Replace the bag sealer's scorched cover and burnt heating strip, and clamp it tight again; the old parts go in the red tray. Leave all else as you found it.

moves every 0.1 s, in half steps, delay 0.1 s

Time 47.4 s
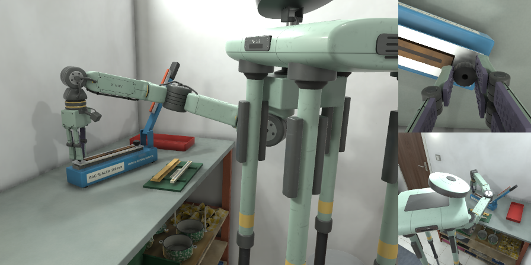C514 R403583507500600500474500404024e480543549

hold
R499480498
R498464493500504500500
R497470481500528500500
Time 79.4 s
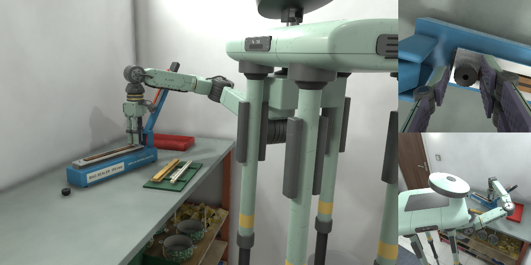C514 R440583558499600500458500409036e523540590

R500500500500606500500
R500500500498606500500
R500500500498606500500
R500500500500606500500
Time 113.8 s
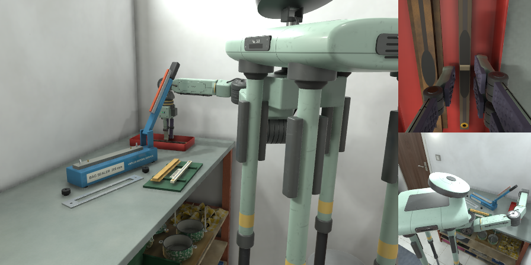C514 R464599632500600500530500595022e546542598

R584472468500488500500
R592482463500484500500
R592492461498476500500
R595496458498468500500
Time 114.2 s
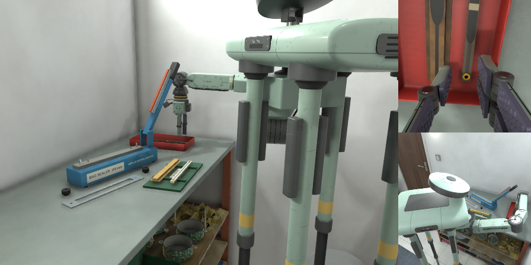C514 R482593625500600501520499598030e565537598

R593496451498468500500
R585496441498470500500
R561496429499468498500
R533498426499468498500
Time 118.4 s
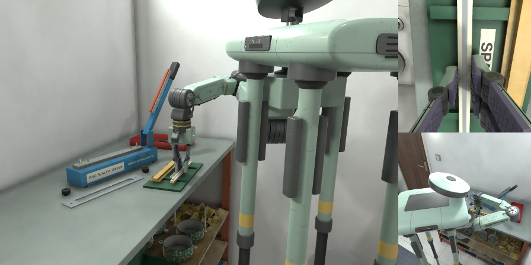C514 R486601525500600500403500526014e543534595

hold
R500500500500500500496
hold
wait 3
R500478500
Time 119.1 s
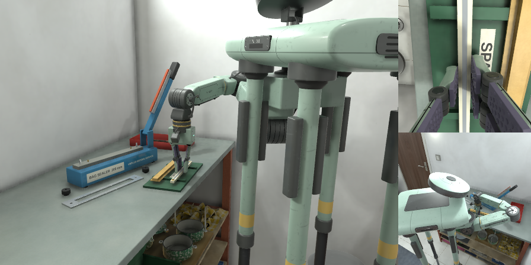C514 R486601525500600500403500526013e543534595

R500456500500502500500
R496430501500504500500
R489414501500506498500
R467416502500506498500
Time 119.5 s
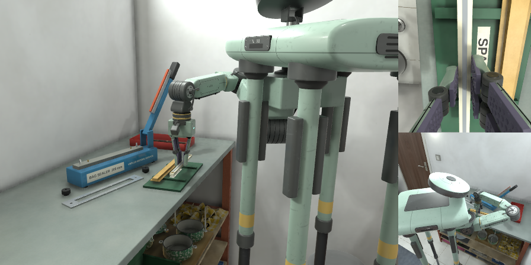C514 R485592525499600500404499527013e545530594

R441430506500508500500e454490484
R418458508500514500500e433514487
R402482511500520500500e425508479
R399498510502520500500
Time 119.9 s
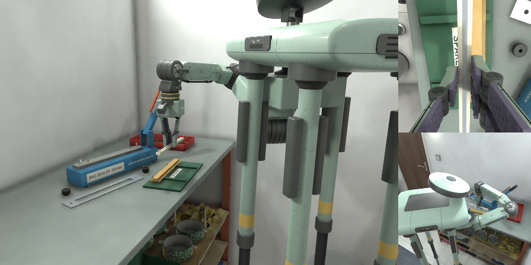C514 R474577527500600499406500534013e536528591

R396500511501518502500
R394502513501516502500
R396502513501514502500
R394502511501514502500
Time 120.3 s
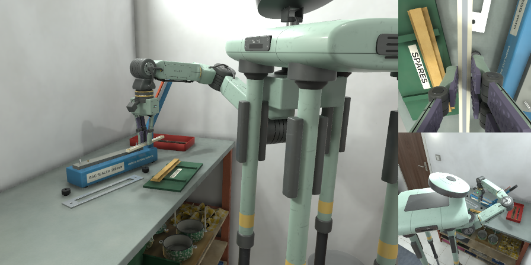C514 R452577529501600500412501547013e521527585

R396502511501514502500
R413504511501516502500
R430506509501514502500
R447518505501508502500
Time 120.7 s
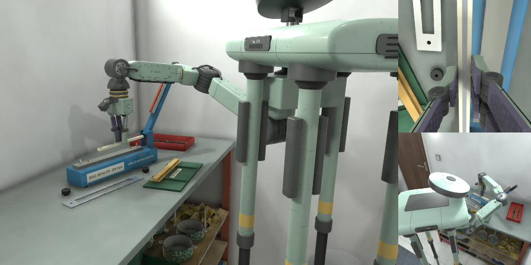C514 R430577531501600500417501556013e507528576

R460530504
R477538502
R491536502
R498520501
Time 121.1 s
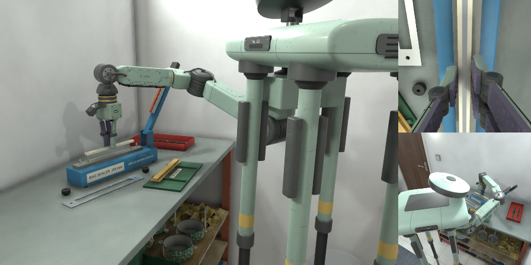C514 R421583532501600500419501559013e501531572

R500506500
hold
R500500500
hold
R500504500
R500508500
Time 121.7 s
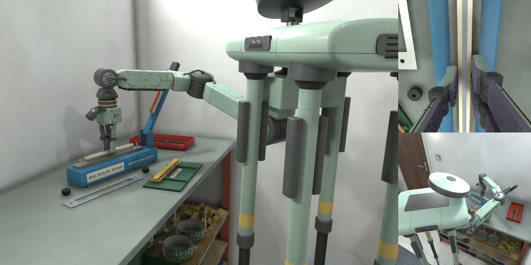C514 R421585532500600500419500559013e501533573

R500508500
R500508500
R500508500
R500510500
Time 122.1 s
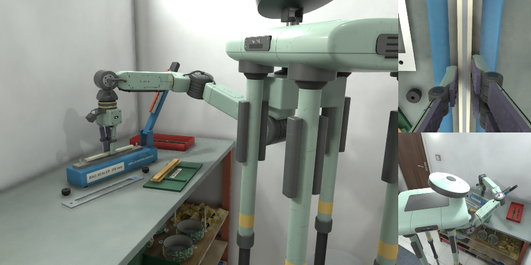C514 R421587532500600500419500559013e501533573

R500510500
R500508500
R500500500500500500500
hold
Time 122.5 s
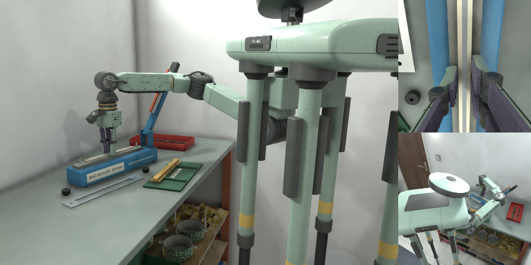C514 R421588532500600500419500559013e501534573

hold
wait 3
R500500500500500500516
hold
hold
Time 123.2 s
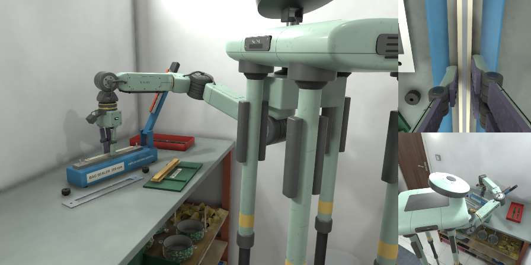C514 R421588532500600500419500559014e501534573

hold
hold
hold
R500490500
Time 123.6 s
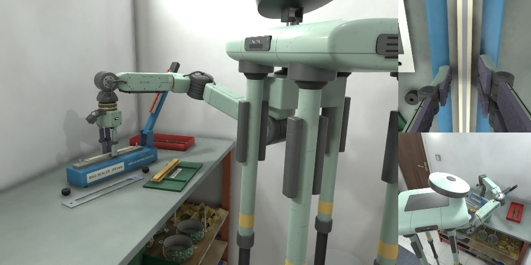C514 R421588532500600500419500559030e501534573

R500470500
R516454500500496500506
R546450497500488500500
R575460496500482500500
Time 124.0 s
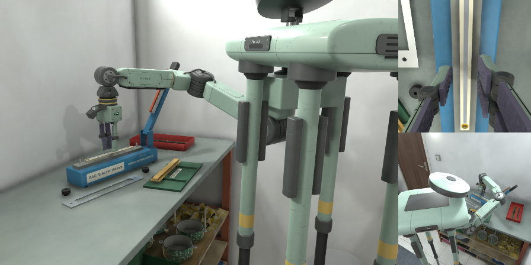C514 R423582532500600500419500558031e502531573

R597480493500482500500
R605496493498482500500
R609500494499482498500
R609502494499482498500
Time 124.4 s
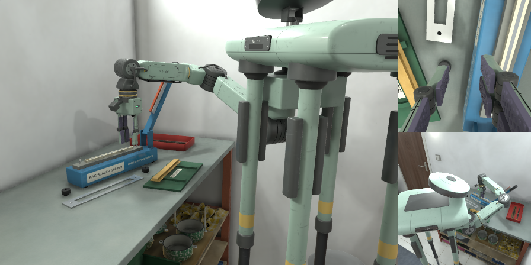C514 R442577531499600500412499547036e516527582

R607502492500478498500
R601514492500478498500
R575542496499484498500
R550558498499490498500
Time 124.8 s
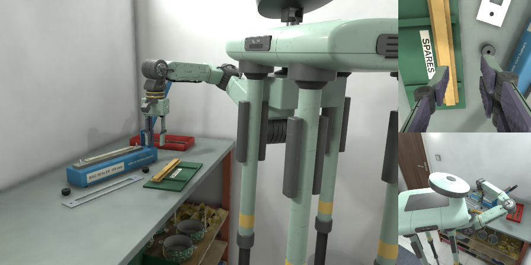C514 R465578530499600501405498532036e532528590

R523554498
R507538498499498498500
R500518500
hold
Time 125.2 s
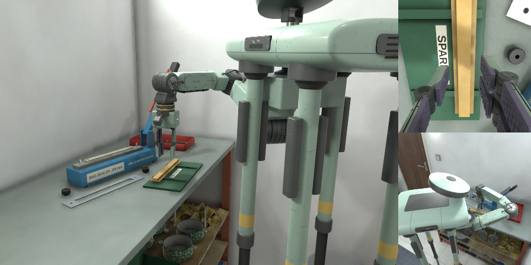C514 R472589529500600500404500528036e536533593

hold
hold
R500514500
R500528500
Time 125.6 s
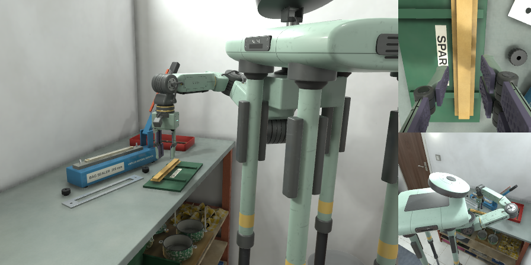C514 R471590529500600500404500528036e536533593

R500538502
R501540502
R501536502
R502528500
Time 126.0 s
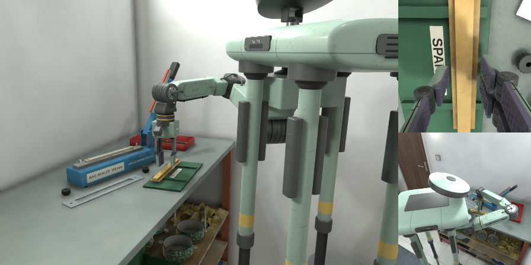C514 R472598530500600500404500528036e535537594

R500514500
hold
hold
R500500500500500500480
hold
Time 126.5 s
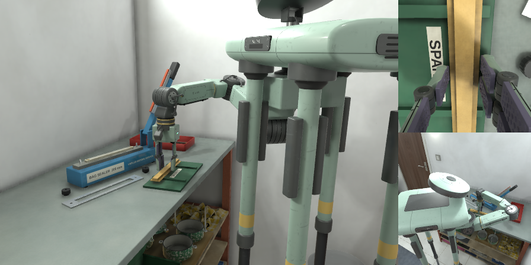C514 R472601530500600500404500528036e535538594

hold
hold
hold
hold
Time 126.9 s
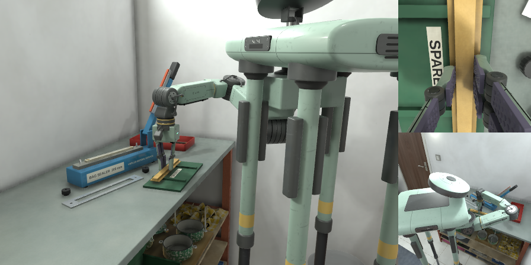C514 R472601530500600500404500528019e535538594

hold
R500500500500500500496
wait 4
R500478500
R500452500502502500500
R494424500502506500500
